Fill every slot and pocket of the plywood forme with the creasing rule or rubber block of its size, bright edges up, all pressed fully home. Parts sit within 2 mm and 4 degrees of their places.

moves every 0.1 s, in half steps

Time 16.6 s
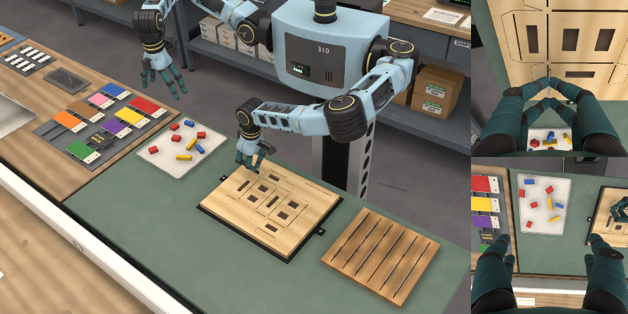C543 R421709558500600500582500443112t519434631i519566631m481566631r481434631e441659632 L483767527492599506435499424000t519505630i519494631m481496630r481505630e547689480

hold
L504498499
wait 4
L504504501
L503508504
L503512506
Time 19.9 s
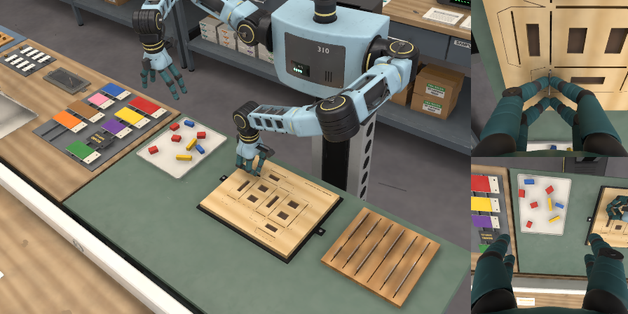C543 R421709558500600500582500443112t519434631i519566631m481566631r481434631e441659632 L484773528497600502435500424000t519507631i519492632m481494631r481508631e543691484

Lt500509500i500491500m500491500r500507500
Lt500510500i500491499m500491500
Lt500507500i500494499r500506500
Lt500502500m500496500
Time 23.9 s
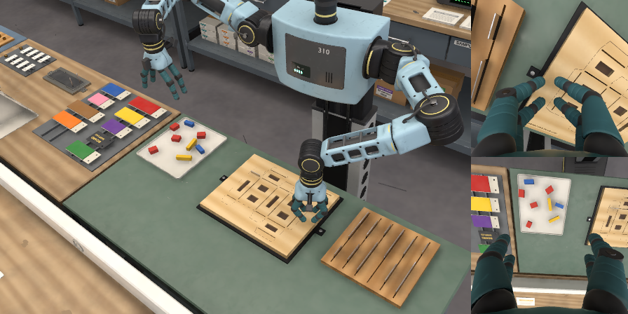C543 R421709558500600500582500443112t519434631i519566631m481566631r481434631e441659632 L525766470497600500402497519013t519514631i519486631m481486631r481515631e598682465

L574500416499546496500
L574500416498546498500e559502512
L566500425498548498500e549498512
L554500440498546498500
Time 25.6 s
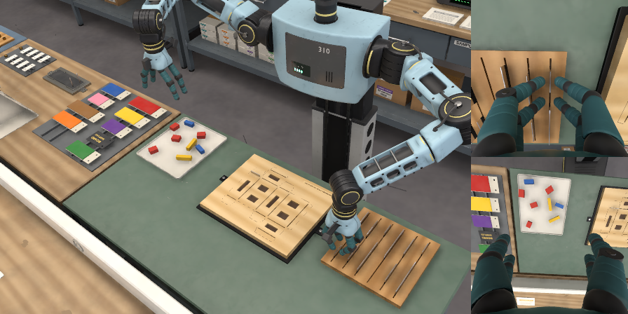C543 R421709558500600500582500443112t519434631i519566631m481566631r481434631e441659632 L543773449500600500423500564013t519514631i519486631m481486631r481515631e611685467

L502516502
hold
hold
hold
Lt500495500i500505500m500505500r500495500
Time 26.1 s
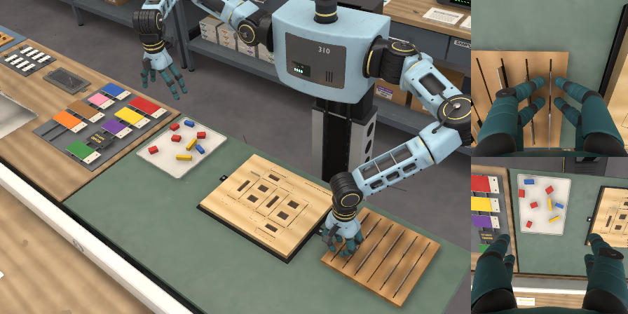C543 R421709558500600500582500443112t519434631i519566631m481566631r481434631e441659632 L543774449500600500423500564013t519514631i519486631m481486631r481515631e610686467

hold
Lt500495500i500505500m500506500r500495500
Lt500495500i500505500m500506500r500495500
Lt500495500i500505500m500505500r500495500
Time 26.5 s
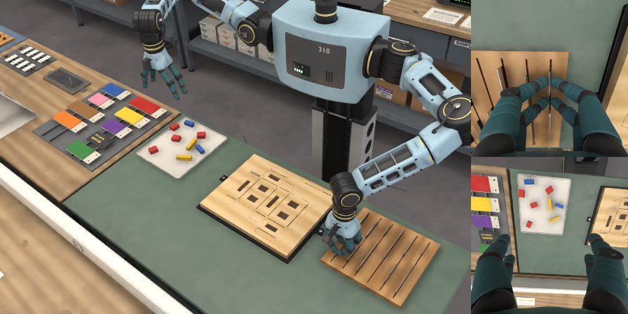C543 R421709558500600500582500443112t519434631i519566631m481566631r481434631e441659632 L543774449499600500423500564000t519508631i519492631m481492631r481509631e610686467

Lt500495500i500505500m500504500r500495500
Lt500492496i500513494m500512494r500488494
Lt500484490i500525484m500524485r500476485
Lt500478485i500534474m500533475r500468476
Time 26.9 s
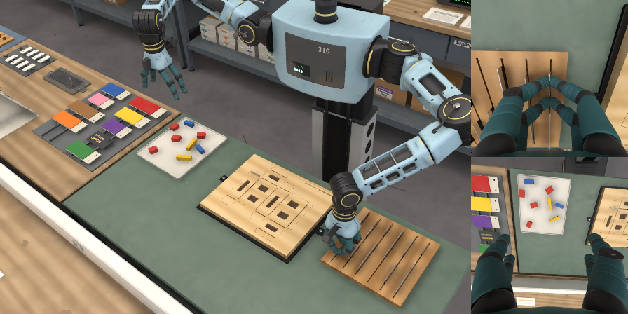C543 R421709558500600500582500443112t519434631i519566631m481566631r481434631e441659632 L543774449499600500423500564000t519506630i519494631m481495631r481505630e610686467

Li500532476m500531476
Li500532476m500532476r500469477
Lt500478487
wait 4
L501484504
L499468504500498500500
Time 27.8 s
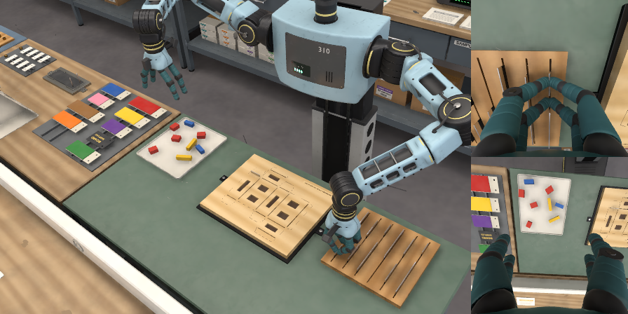C543 R421709558500600500582500443112t519434631i519566631m481566631r481434631e441659632 L543773449499600500423500564000t519506630i519494631m481496630r481505630e610686467

L491456508500488500500
L480456514502474500500
L458466528504456497500
L436474540504440497500e439484487
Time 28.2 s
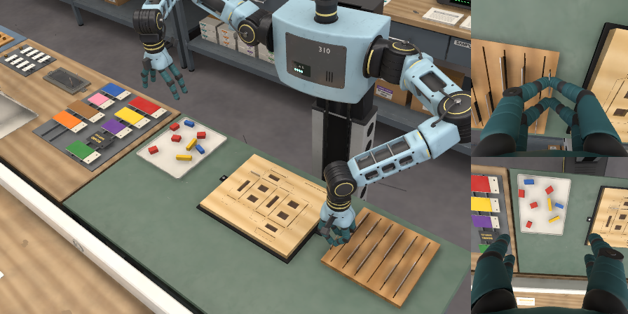C543 R422708558500600500582500443112t519434631i519566631m481566631r481434631e441659632 L538766452500600501413500549000t519506630i519494631m481496630r481505630e609683467

L414486552506432497500e416486485
L399492563506428499500
L392498568506428501500
L391498570504428501500
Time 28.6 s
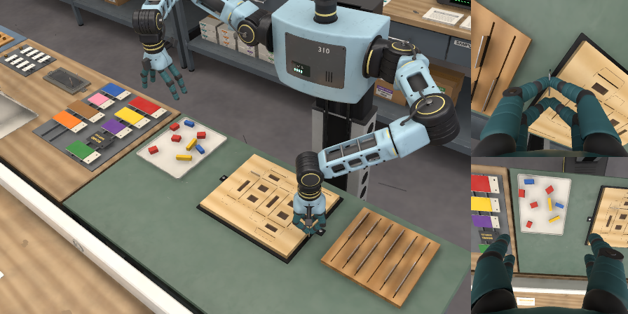C543 R421709558500600500582500443112t519434631i519566631m481566631r481434631e441659632 L520765463500600504400500507000t519505630i519494631m481496630r481505630e594681465

L388498569504428501500
L390498568505428503500
L388498569505426503500
L392498568505426503500e403502525
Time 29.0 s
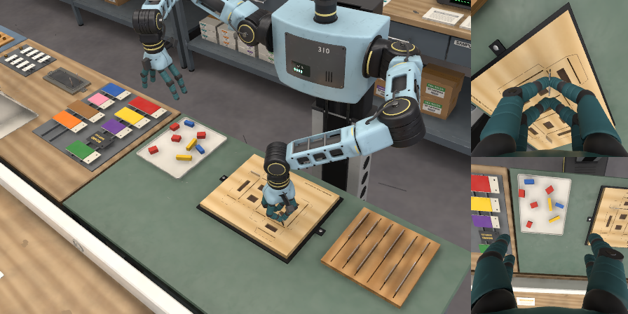C543 R421709558500600500582500443112t519434631i519566631m481566631r481434631e441659632 L500765475498600506407500464000t519505630i519494631m481496630r481505630e576683466

L405498560505428505500e417504525
L422500551503430506500e433504524
L446504536503438506500e453504519
L465512522503450504500e468508514
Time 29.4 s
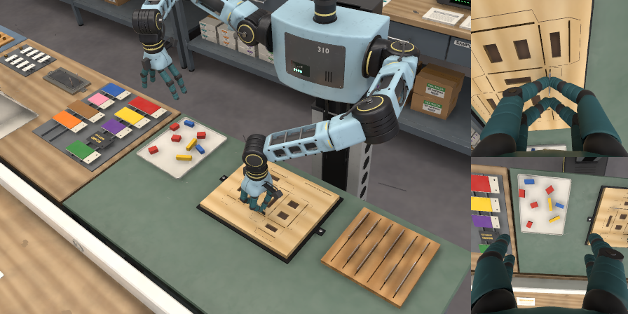C543 R421709559500600500582500443112t519434631i519566631m481566631r481434631e441659633 L487765484493600507429500430000t519505630i519494631m481496630r481505630e563683471

L486510511501470504500
hold
L502500502
hold
hold
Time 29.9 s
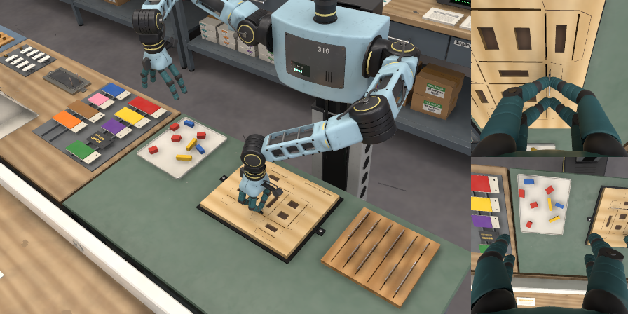C543 R421709558500600500582500443112t519434631i519566631m481566631r481434631e441659633 L485767485492599506436499423000t519505630i519494631m481496630r481505630e561684472

L502502502t500479488i500533476
L505506503
L507508505
L507510505
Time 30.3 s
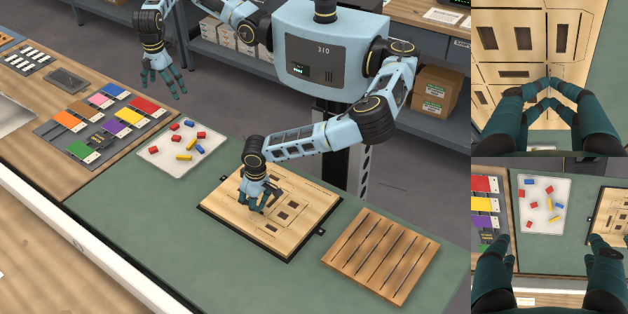C543 R421709558500600500582500443112t519434631i519566631m481566631r481434631e441659633 L486768485491599506436499423000t519506630i519494631m481496630r481505630e561684472

L507510507
L507510507
L505510505
L505508503
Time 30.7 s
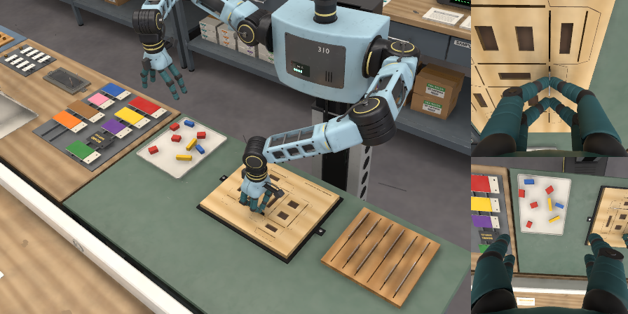C543 R421709558500600500582500443112t519434631i519566631m481566631r481434631e441659633 L486770486491599506436499423000t519506630i519494631m481496630r481505630e561685472

L505504503
L507502503
hold
L504500499
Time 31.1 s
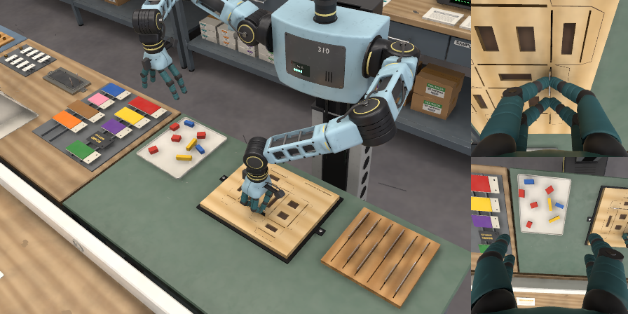C543 R421709558500600500582500443112t519434631i519566631m481566631r481434631e441659633 L487770486491599506436499423000t519506630i519494631m481496630r481505630e561685472

L501500496
L501502496
L504502497
L506502499
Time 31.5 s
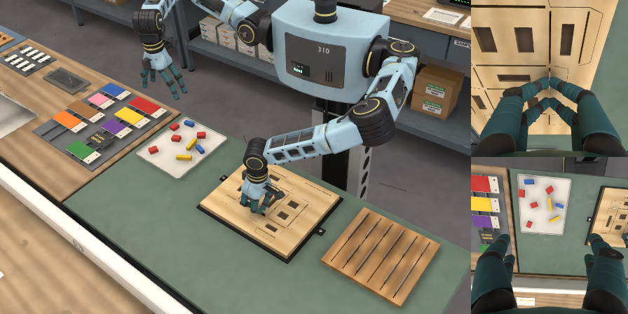C543 R421709558500600500582500443112t519434631i519566631m481566631r481434631e441659633 L487771486491599506436499423000t519506630i519494631m481496630r481505630e561686472

L506504501498500498500
L502506502497500494500
L499508504492500491500
L499508504492500489500i500533475
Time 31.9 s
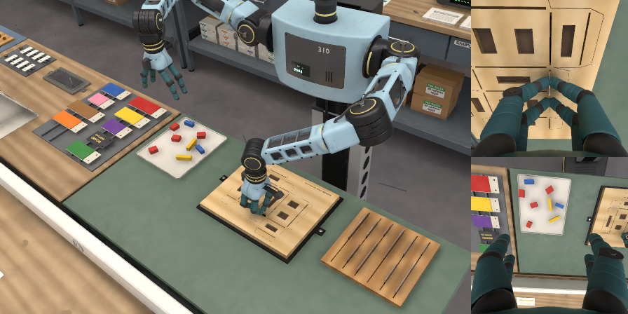C543 R421709558500600500582500443112t519434631i519566631m481566631r481434631e441659632 L487772486495600504436500423000t519506630i519494631m481496630r481505630e559686472

L501506504493500493500
hold
hold
hold
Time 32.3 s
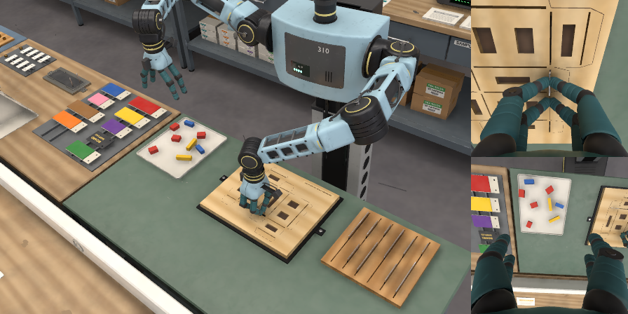C543 R421709558500600500582500443112t519434631i519566631m481566631r481434631e441659633 L486773486497600501436499423000t519506630i519494631m481496630r481505630e557686474

hold
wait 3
Lt500486493i500524485m500522486r500478487
Lt500497499i500506498m500506498r500495498
Lt500501500i500498500m500498500r500502500
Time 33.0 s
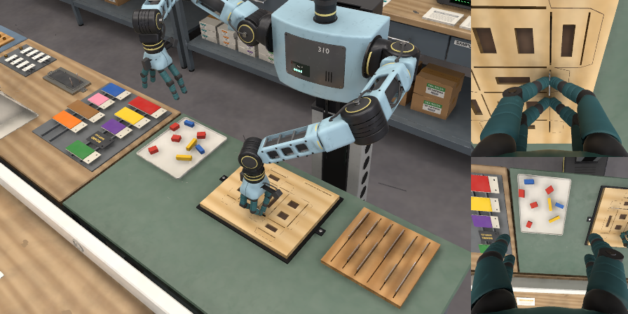C543 R421709558500600500582500443112t519434631i519566631m481566631r481434631e441659633 L486773486497600501436499423000t519507631i519493631m481495631r481506631e557686474

Lt500503500i500496500m500497500r500504500
Lt500506499i500493499m500493499r500506499
Lt500510500i500491499m500492500r500507500
Lt500507500i500493500m500492500r500507500
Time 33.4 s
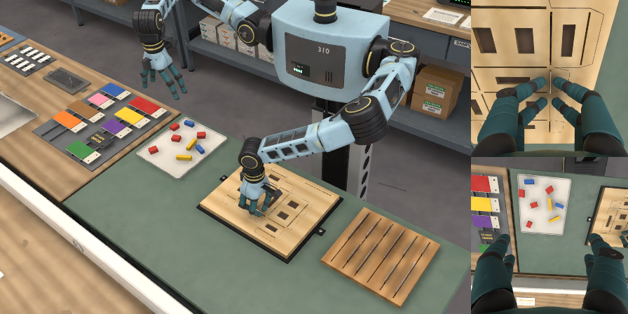C543 R421709558500600500582500443112t519434631i519566631m481566631r481434631e441659633 L486773486497600501436499423013t519514630i519486631m481488631r481512630e557686474

Lt500504501
Li500499500
hold
hold
L498486502498500498500
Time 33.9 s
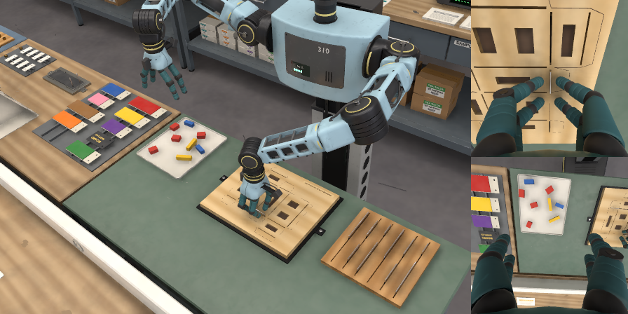C543 R421709558500600500582500443112t519434631i519566631m481566631r481434631e441659632 L486773486497600501436499423017t519517631i519484631m481484631r481516631e557686474

L494474501495500497500
L486474492492500499500
L483486483491500504500
L487500484493500505500
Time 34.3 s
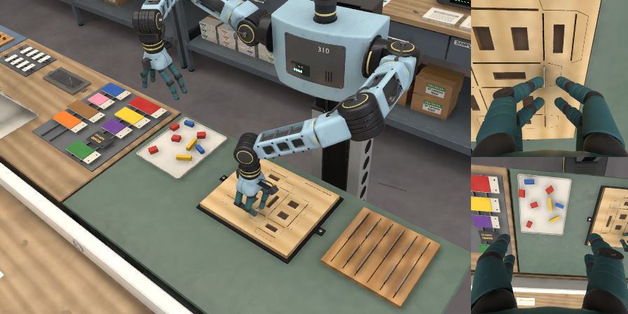C543 R421709559500600500582500443112t519434631i519566631m481566631r481434631e441659633 L484769484497600497436496424017t519517631i519484631m481484631r481516631e555684475

L494510491
L502514498
L502516500
L502510502
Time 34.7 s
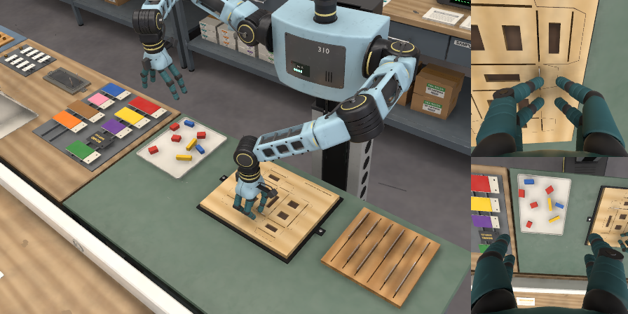C543 R421709558500600500582500443112t519434631i519566631m481566631r481434631e441659632 L483771484496600496436495424017t519517631i519484630m481484631r481516631e555685475

Li500500501
hold
hold
L512488498500508500500i500498501r500501500
L523476494500516500500t500495498i500505498m500506498r500494498
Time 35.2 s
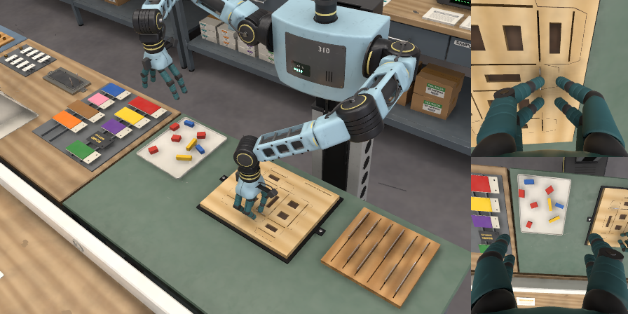C543 R421709558500600500582500443112t519434631i519566631m481566631r481434631e441659632 L483771484497600496435495424016t519517631i519485631m481484631r481516631e555685475

L547468490500530500500t500489496i500514494m500515494r500485494
L569470488502538500500t500485494i500522490m500522490r500478490
L591480484502544500500t500503502i500496502m500496502r500504502
L604490481502546500500t500507503i500491504m500491504r500508504
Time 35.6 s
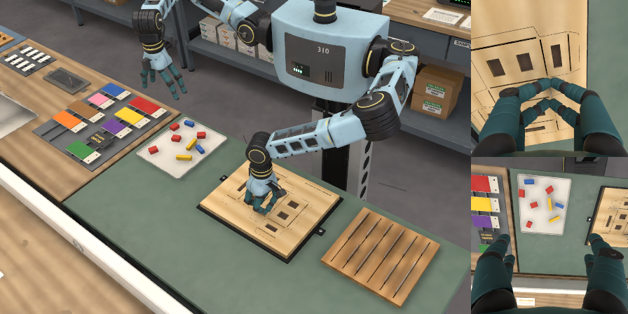C543 R421709558500600500582500443112t519434631i519566631m481566631r481434631e441659633 L493766482496600497421495439000t519508628i519495627m481494627r481506627e565681470

L610498478502546498500m500492504r500508504
L614500480501546496500i500495502e596482481
L614500478501546496500
L614500480501548496500
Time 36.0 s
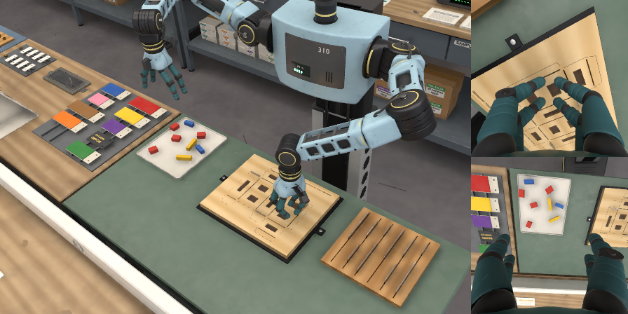C543 R421709558500600500582500443112t519434631i519566631m481566631r481434631e441659633 L512766478496600498407495463012t519514631i519486631m481486631r481514631e583678466

L614500480502548498500
L616500479500546498500
L616502479499546496500e620518513
L614502480499546496500e618532522
